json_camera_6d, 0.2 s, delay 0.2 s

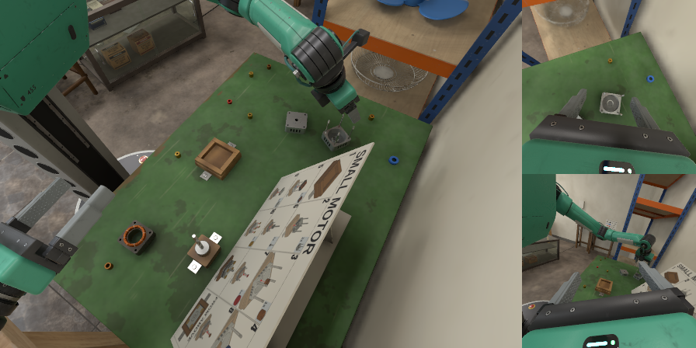R -251 25 377, 39 -76 52, 84 8 -53, 110. L 202 -168 665, 49 21 84, 43 78 -45, 83. Base. Camera 617, 0 -50 -87
{"right": {"position": [-0.251, 0.025, 0.377], "rotation": [-0.364, -0.644, -0.673, 0.844, 0.078, -0.531], "gripper": 0.110}, "left": {"position": [0.202, -0.168, 0.665], "rotation": [0.754, -0.587, -0.294, 0.432, 0.781, -0.450], "gripper": 0.083}, "base": [0.000, 0.000, 0.000]}

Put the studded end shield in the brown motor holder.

{"right": {"position": [-0.251, 0.024, 0.378], "rotation": [-0.364, -0.645, -0.671, 0.844, 0.077, -0.531], "gripper": 0.110}, "left": {"position": [0.207, -0.146, 0.682], "rotation": [0.738, -0.602, -0.305, 0.451, 0.775, -0.443], "gripper": 0.083}, "base": [0.000, 0.000, 0.000]}
